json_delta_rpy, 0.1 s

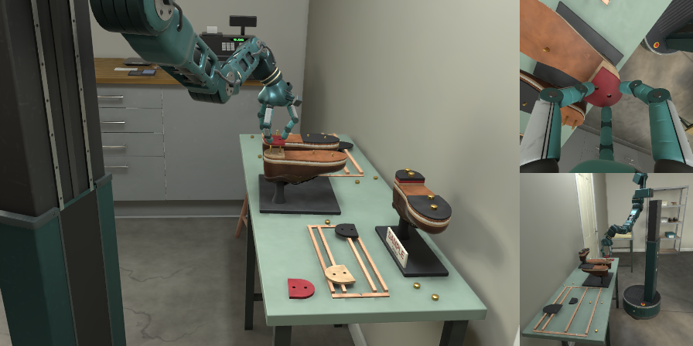R 158 584 225, -1 1 -100, -90 -43 0, 44, tips 0 -30 152, 26 15 153, -27 16 152. Base. Camera 496 -696 657, -26 89 -39, 95 29 3

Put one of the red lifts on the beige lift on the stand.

{"arm": {"position": {"x": -0.1, "y": 0.0, "z": -1.6}, "rotation": {"roll": 0.0, "pitch": 0.0, "yaw": -0.3}, "grip": 0.20}}
